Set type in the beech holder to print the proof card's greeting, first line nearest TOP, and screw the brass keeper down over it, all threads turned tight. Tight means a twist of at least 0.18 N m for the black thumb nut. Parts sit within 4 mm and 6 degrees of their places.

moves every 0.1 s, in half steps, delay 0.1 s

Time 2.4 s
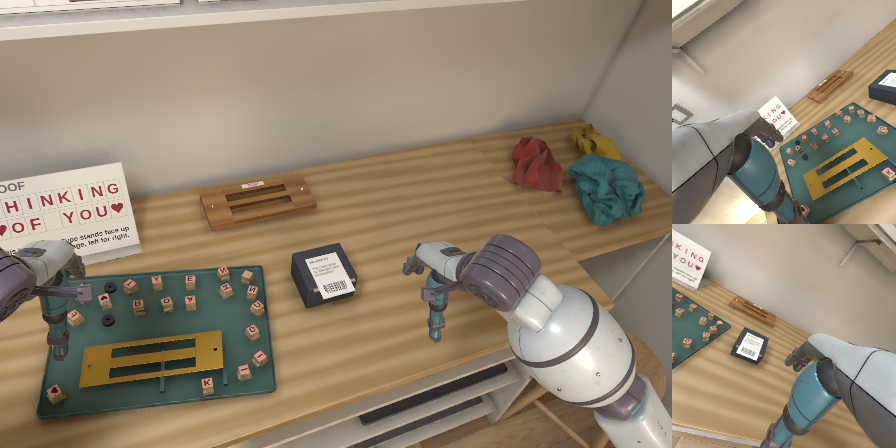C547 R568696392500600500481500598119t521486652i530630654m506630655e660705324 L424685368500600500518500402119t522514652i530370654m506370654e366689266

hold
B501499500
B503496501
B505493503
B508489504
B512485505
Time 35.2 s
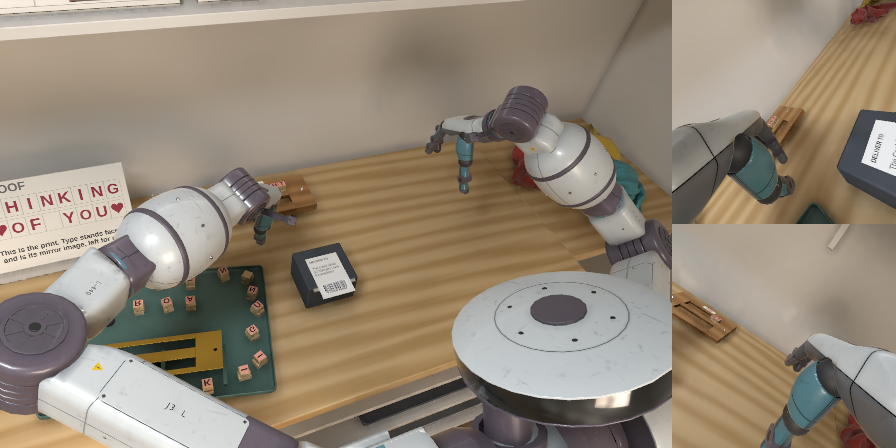C547 R594696487499600500461500592119t521486652i530630654m506630655e698705440 L492734457498600503478502403011t521464653i523420655m508446592e430660335

L492502366495546498500
L490502367495546498500
L490502367495548498500e482538386
L492502366495548498500e488534385
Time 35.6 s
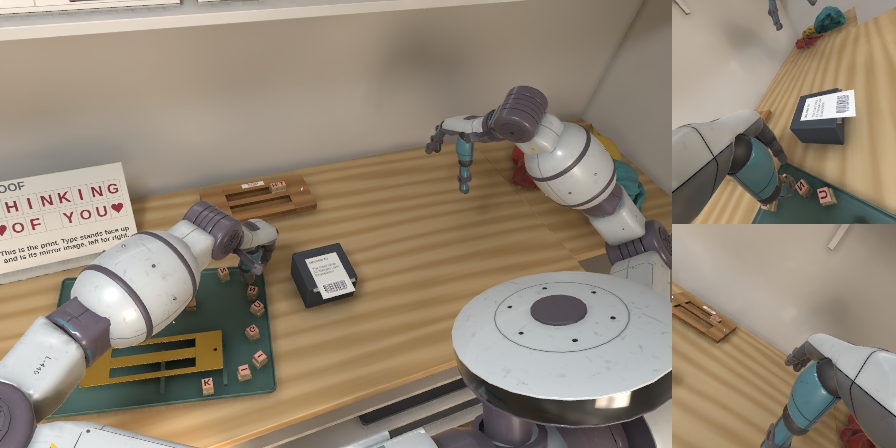C547 R594696487499600500461500592119t521486652i530630654m506630655e698705440 L490735429499600503448501415011t521464653i523420655m508446593e423667310

L492502366495546498500e494536389
L492502366495546498500
L491500368495546498500
L492506379493542499500
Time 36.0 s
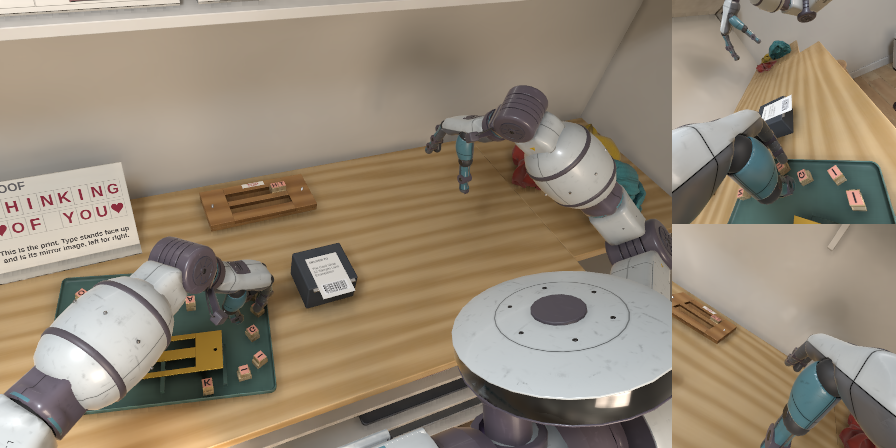C547 R594696487499600500461500592119t521486652i530630654m506630655e698705440 L488734401499600502423501436011t521464653i523420655m508446593e422675286

L491510397495536498500
L495522427495526498500
L497536453496518500500
L498536479
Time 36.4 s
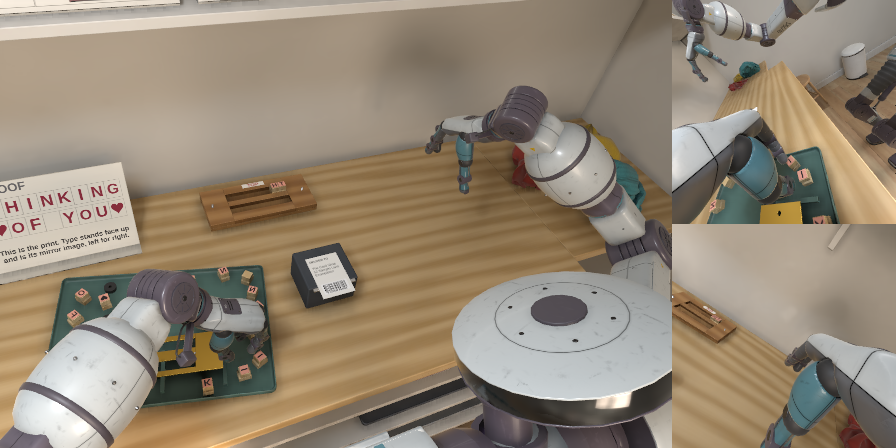C547 R594696487499600500461500592119t521486652i530630654m506630655e698705440 L487737382500600501411501455011t521464653i523420655m508446593e424683269

L499526494
L497512499
hold
hold
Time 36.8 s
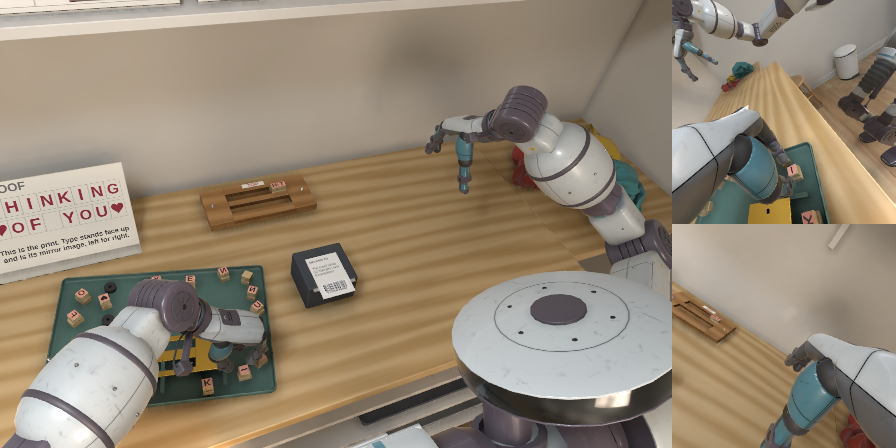C547 R594696487500600500461500592119t521486652i530630654m506630655e698705440 L487742381500600500409500458011t521464653i523420655m508446593e424684268

hold
hold
L507506501
L512514501
L512518501
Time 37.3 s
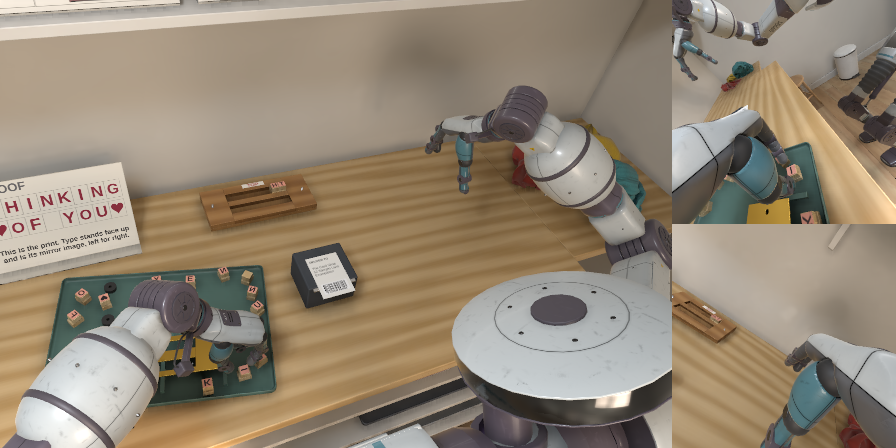C547 R594696487500600500461500592119t521486652i530630654m506630655e698705440 L487743381500600500409500458011t521464653i523420655m508446593e424684268

L507518501
L503516501
L500516500
L500514500
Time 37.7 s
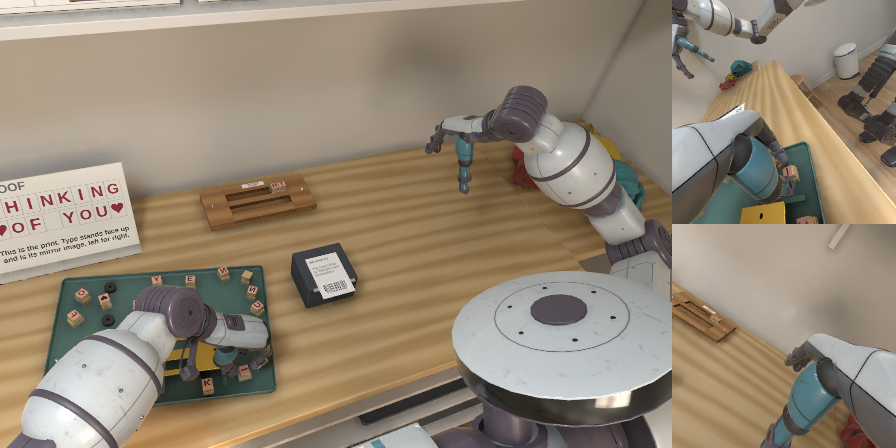C547 R594696487500600500461500592119t521486652i530630654m506630655e698705440 L489746381500600500409500457011t521464653i523420655m508446593e424684269

L500512500t501498500i500501500
L500508500t500494500i500505500
L500504500
L500502500t500495500i500505500
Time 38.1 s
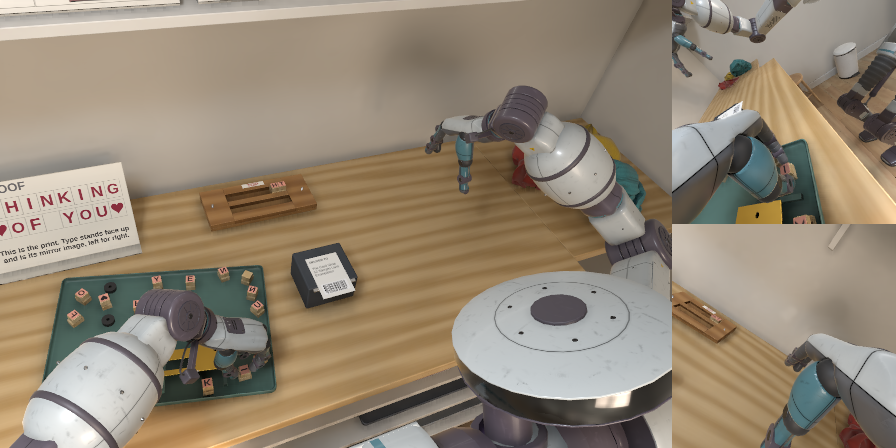C547 R594696487500600500461500592119t521486652i530630654m506630655e698705440 L489749381500600500409500458007t521461653i523422655m508446593e424685269

Lt500498499i500503499
Lt501492497i501509497m500500497
Lt501486495i502514495m500501496
Lt502484495i503515495
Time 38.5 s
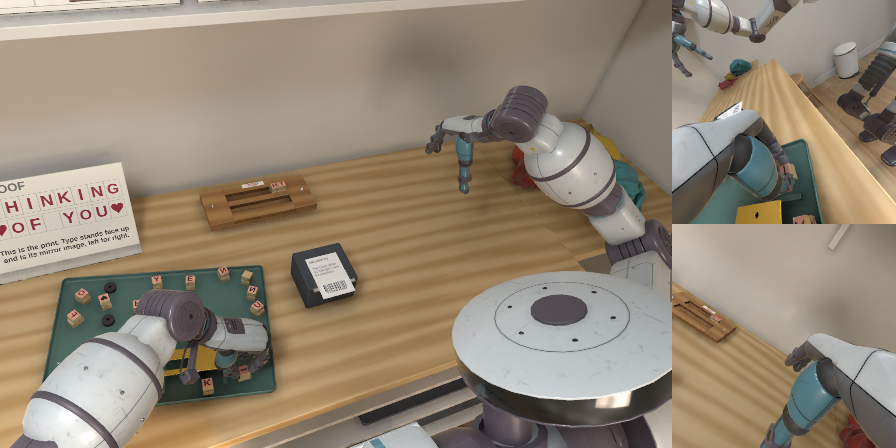C547 R594696487500600500461500592119t521486652i530630654m506630655e698705440 L489749381500600500409500458004t521459653i524425655m508446591e424685269

Lm500500496
Lm500500496
Lm500500496
L500498500m500500496
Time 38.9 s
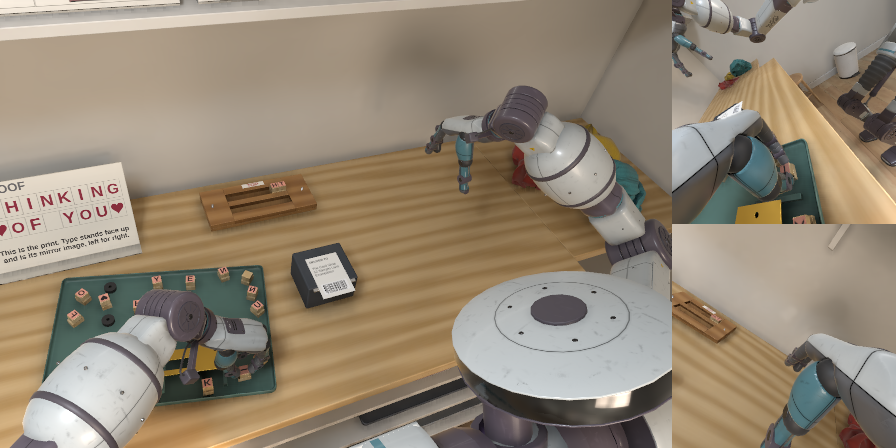C547 R594696487500600500461500592119t521486652i530630654m506630655e698705440 L489749381500600500409500458003t521458653i525425654m508446586e424685269

L502490499
L503478501m500500496
L501454506497498499500
Re498500501 L502436517497494499500m500499497e498480514
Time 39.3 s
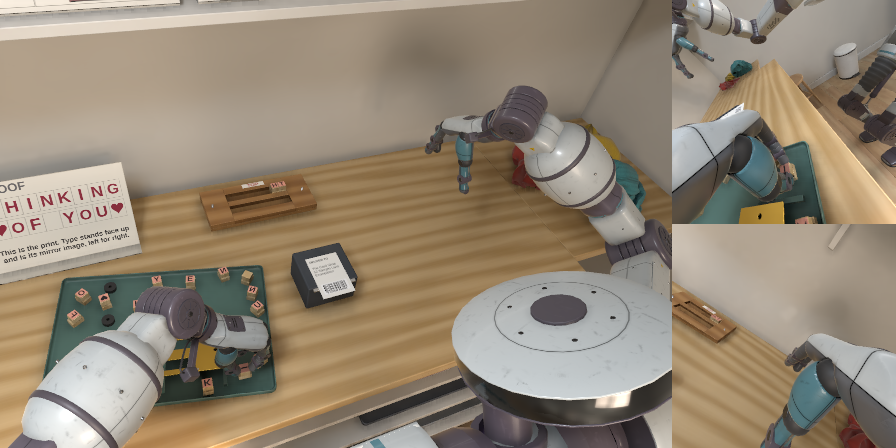C547 R594696487500600500461500592119t521486652i530630654m506630655e698705440 L489746381500600500410500457003t521458653i525425654m508446582e424685269

L502442544498486501500e493472535
L502460572500476500500e492468555
L501482602497464499500m500499499e489464577
L499494625497456499500e492462600
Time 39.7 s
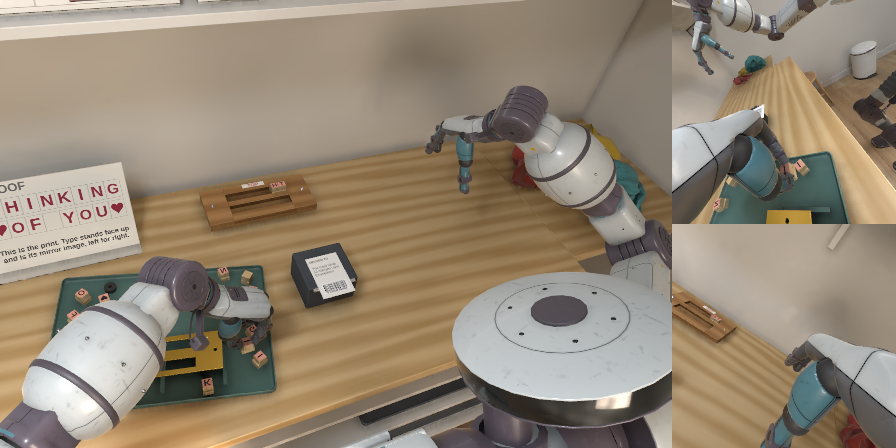C547 R594696487500600500461500592119t521486652i530630654m506630655e698705440 L489735391500600498416499446003t521458653i525425654m508445579e423680276

L501500638498452501500e496458609
L503502641501450502500e503456615
L502502644501450502500e509460618
L502498644501450502500e517454621
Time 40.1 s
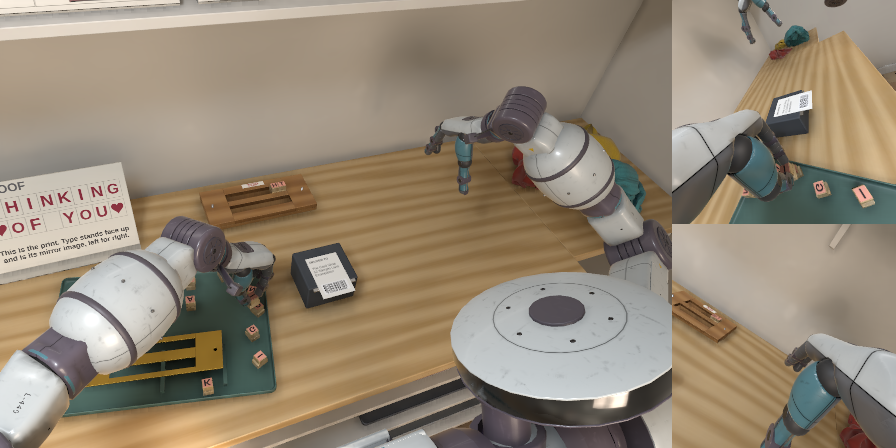C547 R594696487500600500461500592119t521486652i530630654m506630655e698706440 L489735420501600495439497421003t521458653i525425654m508444579e422671298

L501504642501448502500e525460624
L502500644502448504500e533456620
L502502644502450504500t503485496e542460624
L502500644502450504500e549466625
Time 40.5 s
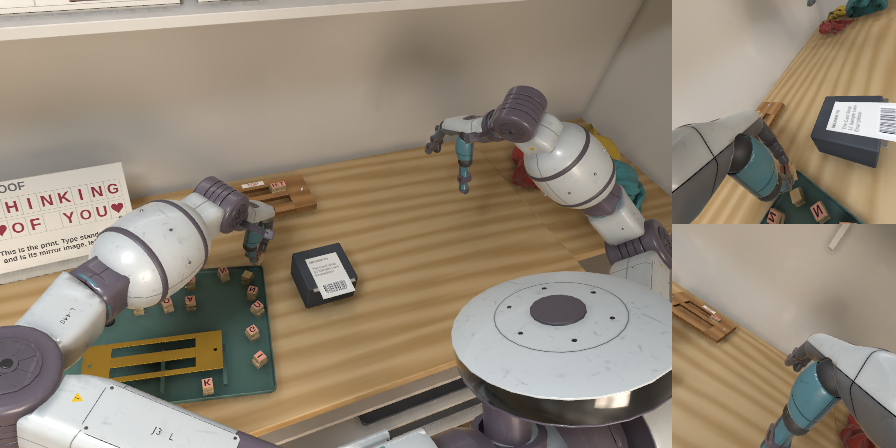C547 R594696487500600500461500592119t521486652i530630654m506630655e698705440 L490735449502600493471494405003t521458653i525425654m508444579e426662324

L501502642500450504500e559470627
L501502642500450504500e567474627
L502504644501450506500e578484631
L502502644501450506500e587486626
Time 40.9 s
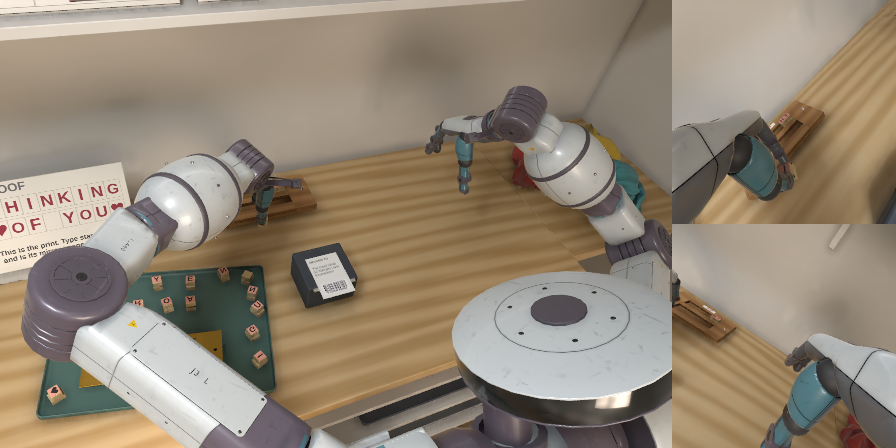C547 R594696487500600500461500592119t521486652i530630654m506630655e698705440 L490735478503600492506492401003t522458653i525425655m508444579e438655351

L501502638501452506500e594494623
L500500627501454506500e595502611
L501506597500464504500e579512588
L501510569502474504500e559512560
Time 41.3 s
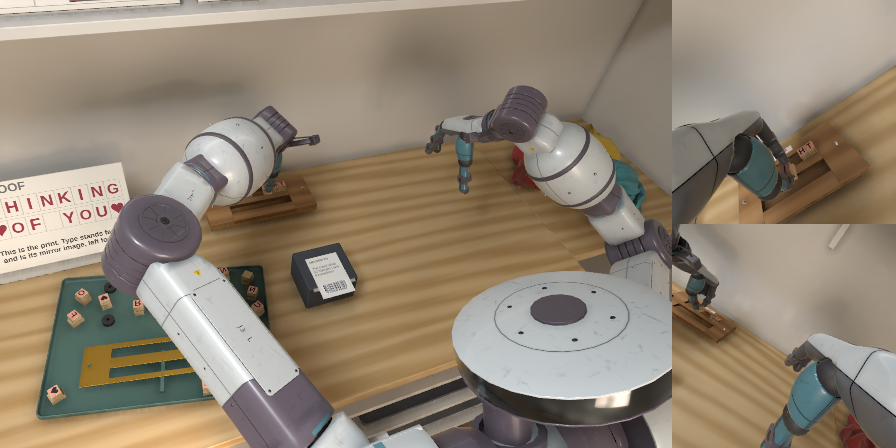C547 R594696487500600500461500592119t521486652i530630654m506630655e698705440 L490735506504600491538490408003t522458653i525425655m508444579e457654376

L496516538502486504500
L498522514502494504500
L497516504
hold
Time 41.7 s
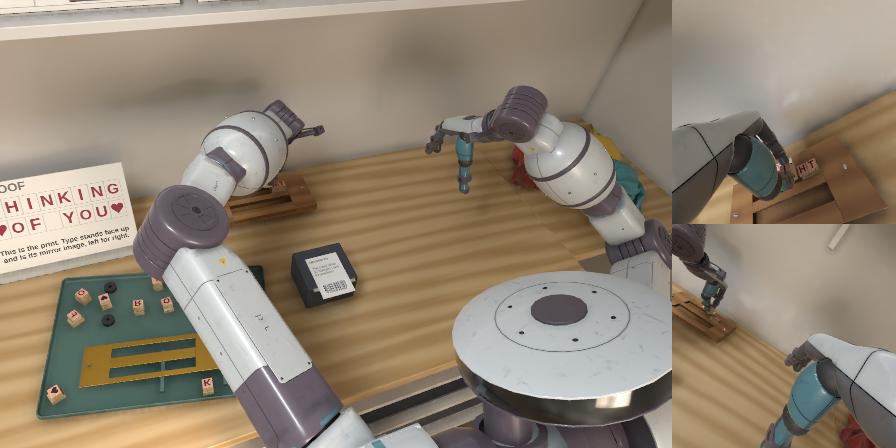C547 R594696487500600500461500592119t521486652i530630654m506630655e698705440 L490739513503600491546491412003t522458653i525425655m508444579e465657385

hold
hold
hold
L498508501
L496516502
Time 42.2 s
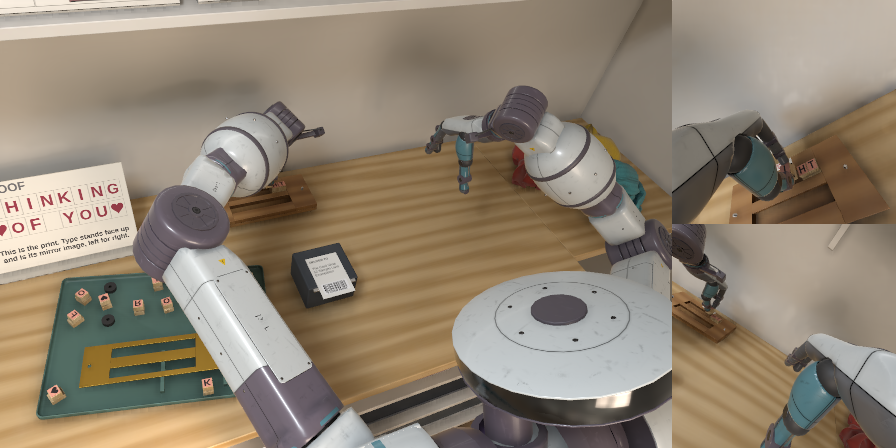C547 R594696487500600500461500592119t521486652i530630654m506630655e698705440 L490739513503600492546492412003t522458653i525425655m508444579e465657385

L498522501
L500522500
L500518500
L500514500t503485495i501514495
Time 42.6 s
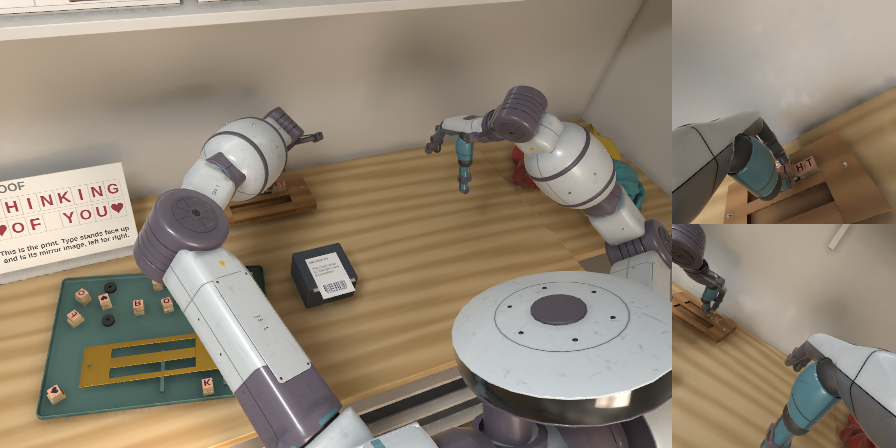C547 R594696487500600500461500592119t521486652i530630654m506630655e698705440 L490743513503600492546492412003t522458653i525425655m508444579e465660386

L499506503
L499502503
L498500505
L498502505
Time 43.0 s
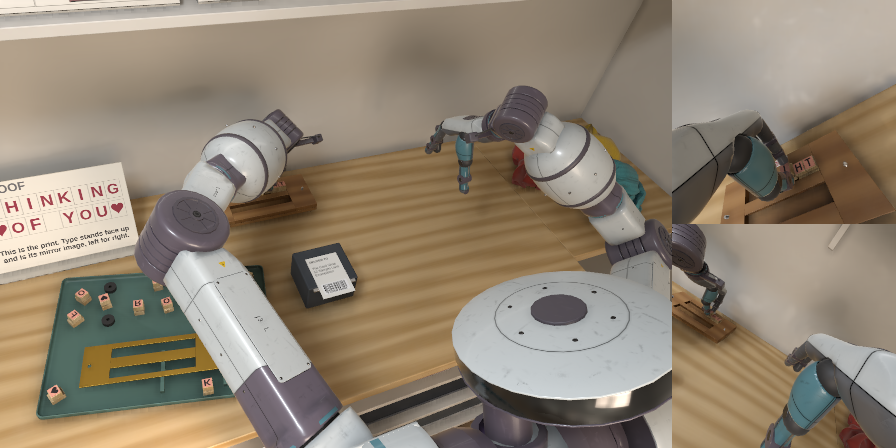C547 R594696487500600500461500592119t521486652i530630654m506630655e698705440 L490744513503600492546492412003t522458653i524425654m509444579e465661386

L497506504
L498510501503500501500
L501512497509500505500e494492492
L504514494517500507500e487482482
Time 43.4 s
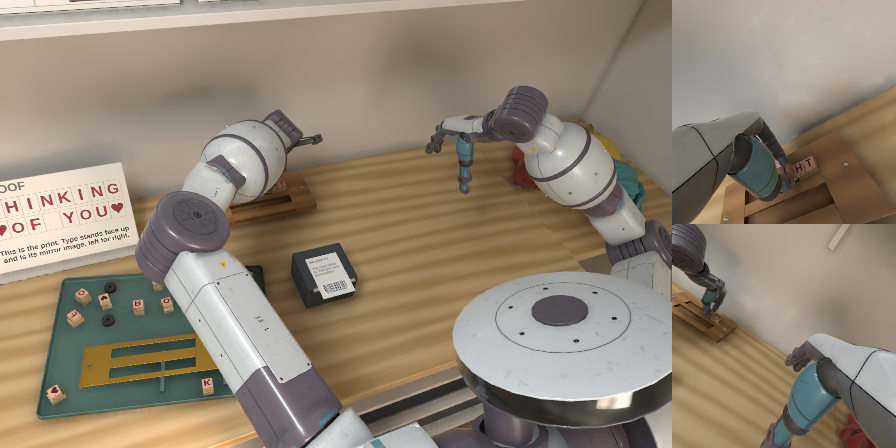C547 R594696487500600500461500592119t521486652i530630654m506630655e698705440 L490745514502600493546493412004t522459653i524426654m509444579e465661387

L506514495516500505500
L507512496511500504500
L506506499505500502500
hold
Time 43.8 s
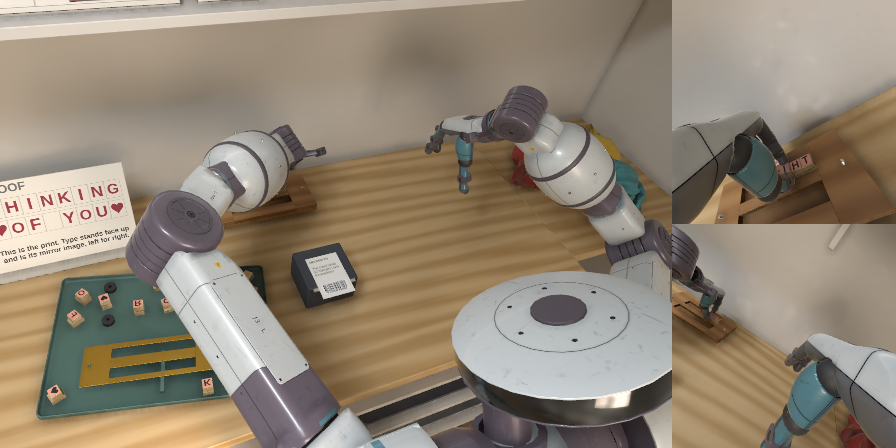C547 R594696487500600500461500592119t521486652i530630654m506630655e698705440 L490747513498600502546503411004t522459653i524425654m509444579e463659384

hold
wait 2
Lt502492498i501507498
L501500502t501500500i500501500
L499500503t500501500i500499500
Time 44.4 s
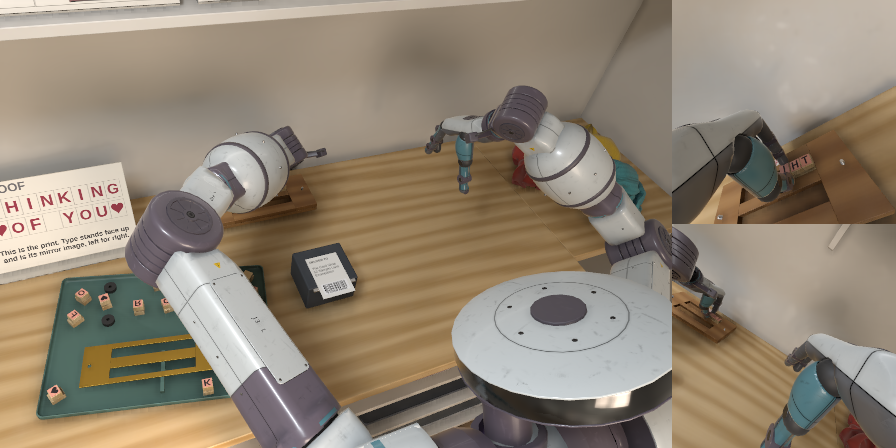C547 R594696487500600500461500592119t521486652i530630654m506630655e698705440 L491747513498600503546503411004t522459653i524425654m509444579e463659384

hold
Lt500501500i500499500
L500496500i500499500
L500490500t501501500i500498500
